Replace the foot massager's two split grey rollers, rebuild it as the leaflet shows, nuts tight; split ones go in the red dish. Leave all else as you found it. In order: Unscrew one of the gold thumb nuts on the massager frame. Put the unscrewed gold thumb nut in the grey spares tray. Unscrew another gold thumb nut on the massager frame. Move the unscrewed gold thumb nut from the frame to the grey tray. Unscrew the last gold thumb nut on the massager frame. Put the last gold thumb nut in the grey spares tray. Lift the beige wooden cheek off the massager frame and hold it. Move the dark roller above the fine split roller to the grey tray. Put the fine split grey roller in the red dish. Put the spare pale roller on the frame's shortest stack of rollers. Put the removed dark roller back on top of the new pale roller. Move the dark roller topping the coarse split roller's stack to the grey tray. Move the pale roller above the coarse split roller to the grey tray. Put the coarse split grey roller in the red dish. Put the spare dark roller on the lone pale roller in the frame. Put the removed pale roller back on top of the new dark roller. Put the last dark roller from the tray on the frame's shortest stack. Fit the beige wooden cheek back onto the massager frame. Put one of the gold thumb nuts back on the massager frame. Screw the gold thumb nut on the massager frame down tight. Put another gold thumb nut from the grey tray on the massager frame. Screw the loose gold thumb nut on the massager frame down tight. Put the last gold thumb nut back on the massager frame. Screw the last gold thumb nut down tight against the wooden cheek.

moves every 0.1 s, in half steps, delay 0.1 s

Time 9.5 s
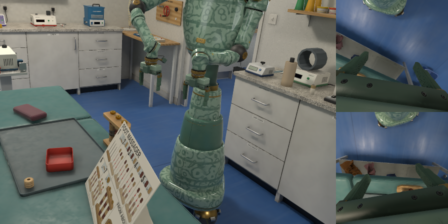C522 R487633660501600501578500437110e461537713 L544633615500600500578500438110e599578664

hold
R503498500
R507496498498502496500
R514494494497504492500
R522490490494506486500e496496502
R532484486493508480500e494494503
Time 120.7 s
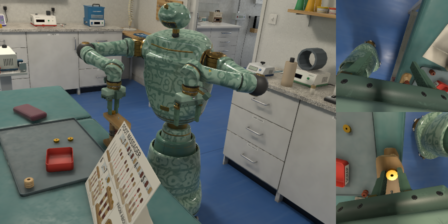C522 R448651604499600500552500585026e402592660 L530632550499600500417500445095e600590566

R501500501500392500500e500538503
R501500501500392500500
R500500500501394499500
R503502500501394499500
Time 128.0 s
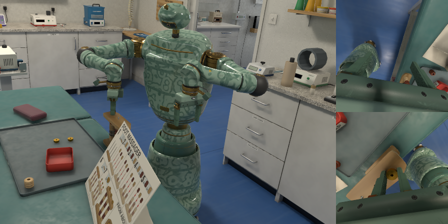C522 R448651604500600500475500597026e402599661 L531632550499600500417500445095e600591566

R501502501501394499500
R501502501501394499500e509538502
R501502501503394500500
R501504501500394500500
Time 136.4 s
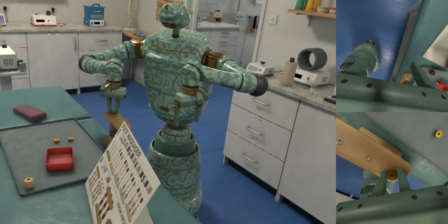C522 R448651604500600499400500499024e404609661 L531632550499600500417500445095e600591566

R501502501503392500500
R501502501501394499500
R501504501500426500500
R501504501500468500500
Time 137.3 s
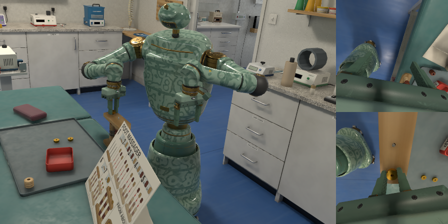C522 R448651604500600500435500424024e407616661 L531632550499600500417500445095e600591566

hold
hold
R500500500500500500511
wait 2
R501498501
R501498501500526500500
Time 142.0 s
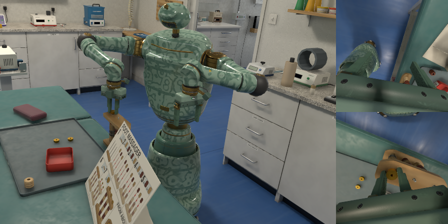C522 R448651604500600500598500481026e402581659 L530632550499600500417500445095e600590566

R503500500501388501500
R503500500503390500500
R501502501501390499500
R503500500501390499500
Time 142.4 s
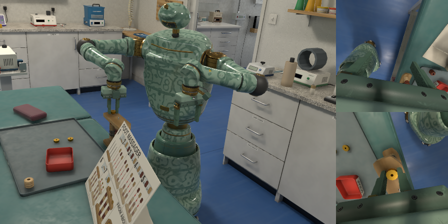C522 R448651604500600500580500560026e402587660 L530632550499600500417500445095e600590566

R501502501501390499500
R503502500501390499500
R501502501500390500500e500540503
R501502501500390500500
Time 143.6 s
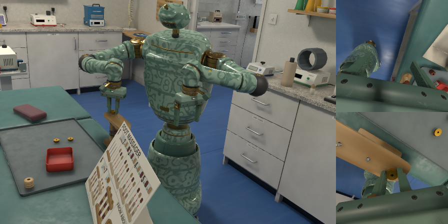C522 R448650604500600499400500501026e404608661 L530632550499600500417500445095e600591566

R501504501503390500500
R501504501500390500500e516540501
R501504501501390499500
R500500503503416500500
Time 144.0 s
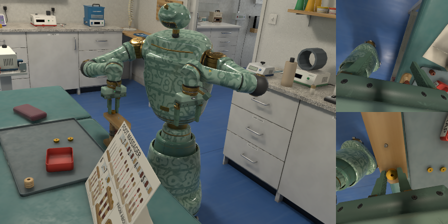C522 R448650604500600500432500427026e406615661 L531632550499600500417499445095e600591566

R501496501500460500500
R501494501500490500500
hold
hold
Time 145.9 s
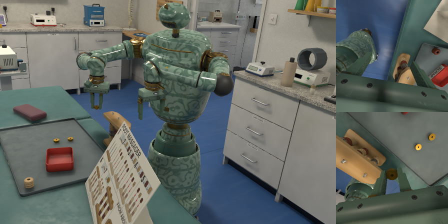C522 R425648604500600499403500522026e397605672 L488638574501600501417501445095e554591560

R443544513499604501500 L400512560
R446550515499602501500 L402512557e400514536
R447554517499602501500 L409512553
R450558517499604501500 L428510543
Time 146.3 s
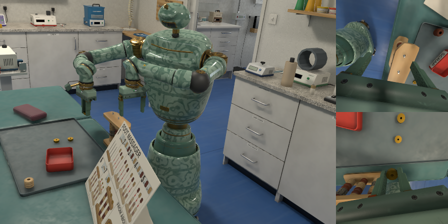C522 R412659607499600500447500585026e395607678 L466641587501600501417502445095e532593567

R450558517499604501500 L449506529497502503500
R451558518499602501500 L475502515
R450556517499604501500
R450554517497604500500
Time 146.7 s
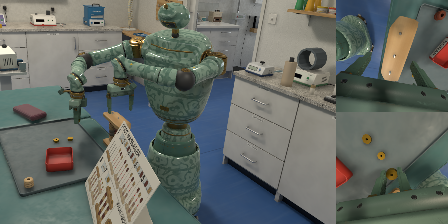C522 R401672610499600500523500597026e395611682 L457642592501600500416500445095e525593571

R450552517497602500500
R450548517499598501500
R454544512499592501500
R465538509499568501500
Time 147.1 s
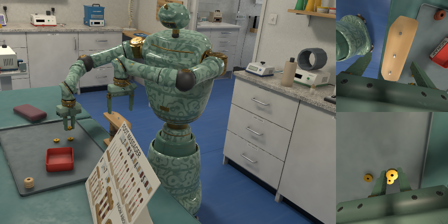C522 R390683613500600501584500555026e395614683 L457642592500600500416500445095e526593571

R476532505499544501500
R489524503500522500500
R499520501500508500514
R500510500
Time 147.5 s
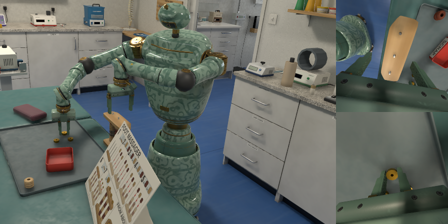C522 R385690614500600501596500528026e397616682 L457642592500600500416500445095e526593571

R500502500
hold
hold
hold
L491516498500500500493
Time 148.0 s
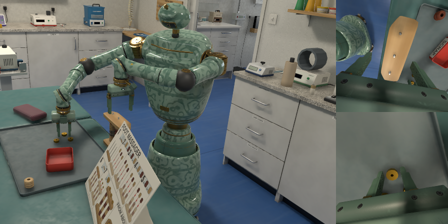C522 R385691613500600500596500528040e397617682 L457642592500600500416500445095e526593571

L484532494
L488540495501500501500
L496540499
L500540500
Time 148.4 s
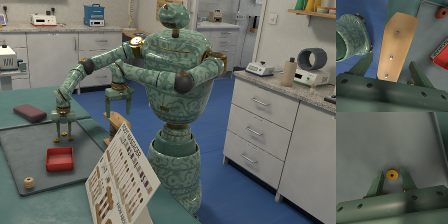C522 R385691613500600500596500528040e397617682 L454649591500600501416500445088e524599572

L500536500
L500522500
hold
hold
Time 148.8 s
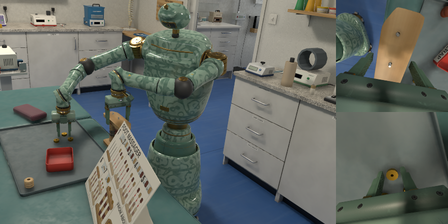C522 R385691613500600500596500528040e397617682 L454656590500600501416500445088e525603573

L501498501500500500475
hold
hold
hold
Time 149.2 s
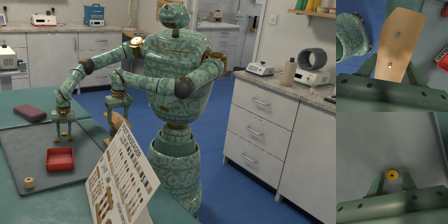C522 R385691613500600500596500528040e397617682 L454656590500600501416500445068e525603573

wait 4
L501496501
hold
hold
hold
L500488500
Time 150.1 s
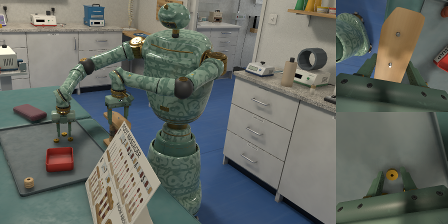C522 R385691613500600500596500528040e397617682 L454656591500600501416500445068e525603573

L500476500
L500470503499500499500
L500470503
L500466500
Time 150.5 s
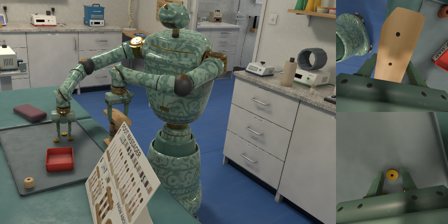C522 R385691613500600500596500528040e397617682 L454650591500600500416500445068e524599573

L499464499
L491466495
L481472488
L456484474
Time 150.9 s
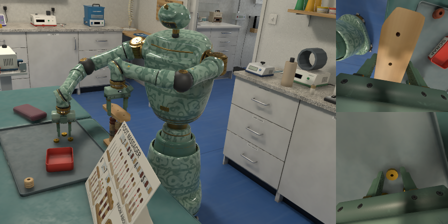C522 R385691613500600500596500528040e397617682 L452643589501600500416501445068e522594573

L436494461
L436498461
L450500468
L475498483
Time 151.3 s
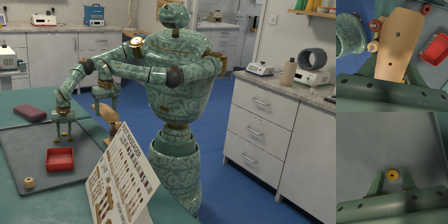C522 R385691613500600500596500528040e397617682 L439643581501600501416502445068e511594583

L491498495
hold
hold
R501480501 L519498488504498504500
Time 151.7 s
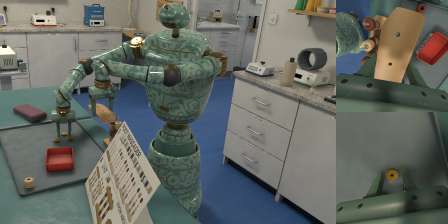C522 R385691613500600500596500528040e397617682 L438643580500600500416500445068e510593584

R503462500500498500510 L541496475510498509500
R510460492504490501500 L570496461518498513500
R519466488510480504500 L591498450520498513500
R533460479517464508500 L604504445522498512500
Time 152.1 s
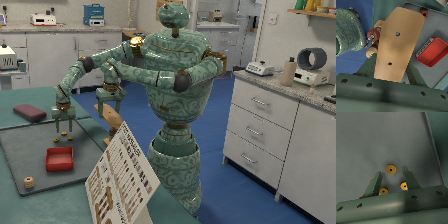C522 R387684612498600504594500535050e396613681 L451643573491599510417498444068e528598570

R544450472520452510500 L608510447517498508500
R555446466522446515500 L606518445512500505500
R562444464522442517500 L605528441
R565446461521440519500 L600540434500502497500
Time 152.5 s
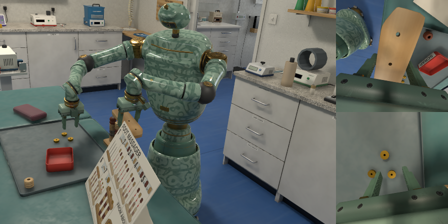C522 R398673606484597515573501569050e399609669 L474647561486597519417499444068e553604562

R566448460518440519500 L593550430494502495500
R567448458515442522500 L583556424488500492500
R569450460512442522500 L574560419485500489500
R572452460510442522500 L562564413481502488500
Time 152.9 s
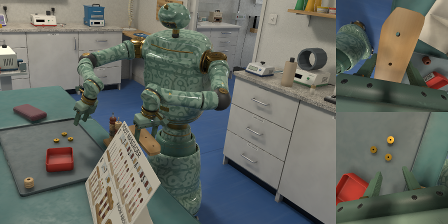C522 R413662597461591514535501594050e406603656 L492659544492599512417500444068e565609561

R573456458507442525500 L550564415480502487500
R574458457504442525500 L533550430482500490500
R579458458501440525500 L522534449487500494500
R580460459498442526500 L510516474
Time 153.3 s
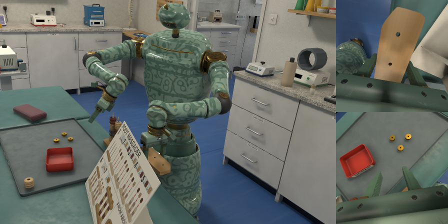C522 R429653588442582494491500600050e414599646 L501671529499600501417500445068e565613562

R583462459494442524500
R586466462493442523500
R586470465490440523500e529518480
R586476470487442520500e524528489
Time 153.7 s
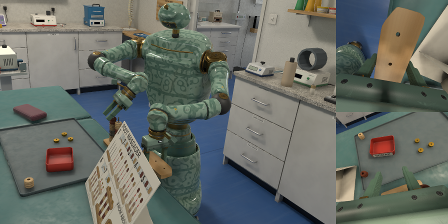C522 R448645580438569463449500586050e422599640 L501671528499600500417499445068e565613563

R584482476487446518500
R566490487488456513500
R547500496491470510500
R524502500495484506500
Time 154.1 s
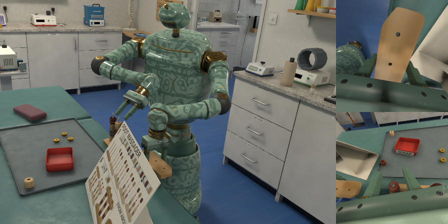C522 R462643577447558438424500565050e425603639 L501671528499600500417499445068e565613563

hold
hold
hold
hold
R499524501499500499500
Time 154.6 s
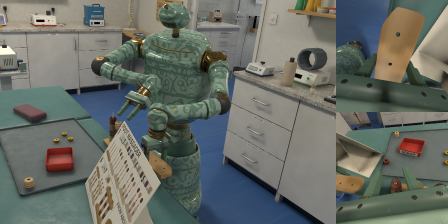C522 R463643577449557436422500563050e425603639 L501671528499600500417499445068e565613563

R499550501
R499566501
R501570501
R501558501
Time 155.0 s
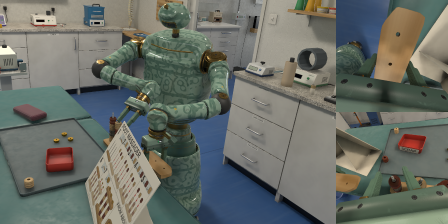C522 R463655576449557436422500563050e426610640 L501671528499600500417499445068e565613563

R500540503
R499520501
hold
hold
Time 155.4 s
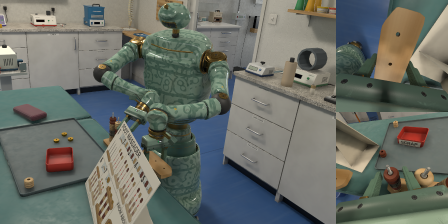C522 R463662576449557436422500563050e427613640 L501671528499600500417499445068e565613563

R501498501500500500478
hold
hold
hold
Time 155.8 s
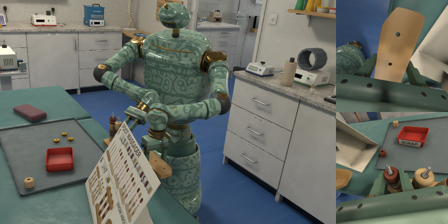C522 R463662576449558436422500563032e427613640 L501671528499600500417499445068e565613563

hold
R499498501500500500495
hold
R501498501
hold
R501496501
R500484500
R500468500
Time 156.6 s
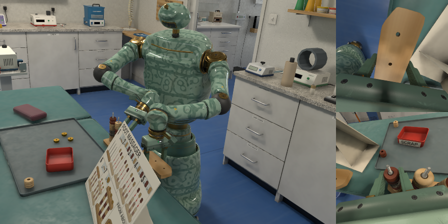C522 R463661576449558436422500563032e427612640 L501671528499600500417499445068e565613563

R501448501
R501432501
R499430501
R494440503
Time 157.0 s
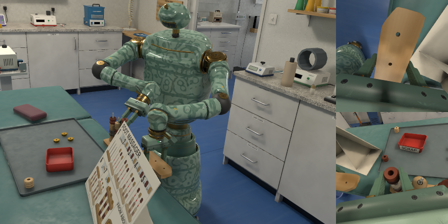C522 R463648577449558436422500562032e425607640 L501671528499600500417499445068e565613563

R480456507499496501500
R464474516500492500500
R439490531501486499500 L500498500499500499500
R420504544503482500500
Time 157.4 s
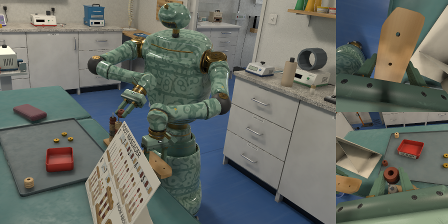C522 R455642580453558433418500557032e415603646 L501671528500600500417500445068e565613563

R409518555504484498500
R408530563504486498500
R411544568
R416554569501496499500
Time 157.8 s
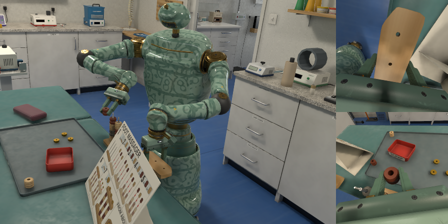C522 R436648593461560430413500549032e397602670 L501671528500600499417500445068e565613563

R421562566501502499500e464508599
R422570565500508500500e479516586
R426578560499514501500e489526571
R429584554499520501500e498532550
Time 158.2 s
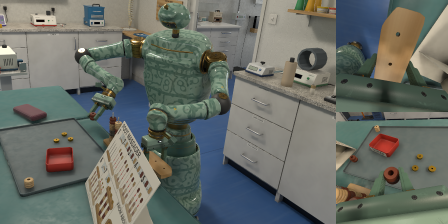C522 R419663606458560432415501553032e392605689 L501671528500600499417500445068e565613563

R434590549497524503500e504538531
R442590540497524503500 L501498501
R456574528497520503500
R473558518497514503500
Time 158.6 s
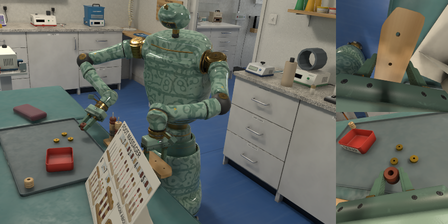C522 R406682614446558439425500566032e393614694 L501671528500600499417500445068e565613563

R488540508
R497528503500502500518
hold
R500502500
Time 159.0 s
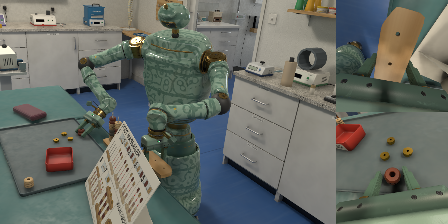C522 R404689615444557440428500569050e395618693 L501671528500600499417500445068e565613563

hold
hold
hold
R507480507
R513460512
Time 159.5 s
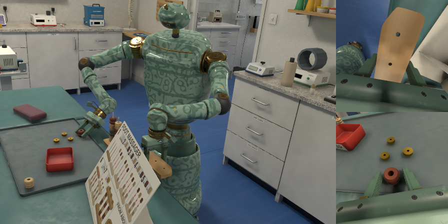C522 R404689615444557440428500569050e394617693 L501671528500600499417500445068e565613563

R516450512501500501500
R519448503501498501500e493478505
R528440487501494499500e492474490
R540428471503492497500e495476476
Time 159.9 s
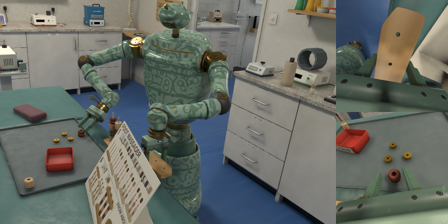C522 R408678616444558440427500568050e393612695 L501671528500600499417500445068e565613563

R553416456503492497500e499480459
R563410449501494499500e506482440
R571412443501494499500e515486421
R575418438e523488410
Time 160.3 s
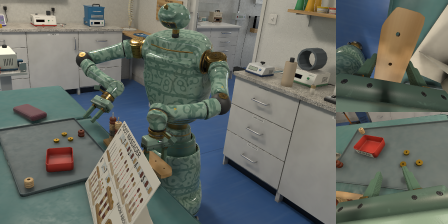C522 R420660607449560438423500563050e394608683 L501671528500600499417500445068e565613563

R578426435e536492398
R582436434499500501500e549496393
R592450432497500503500e563500389
R596462430496502502500e575500393
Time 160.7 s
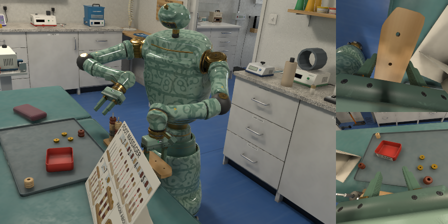C522 R437645593449559437422499563050e404607660 L501671528500600499417500445068e565613563

R599480433496502502500
R595498440
R579510455499498501500
R555514472
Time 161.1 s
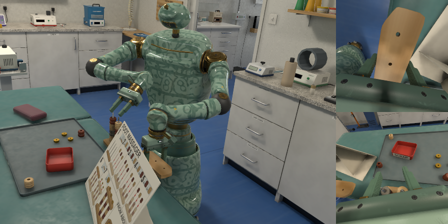C522 R458642579448558437423499564050e422609642 L501671528500600499417500445068e565613563

R528510487
hold
hold
hold
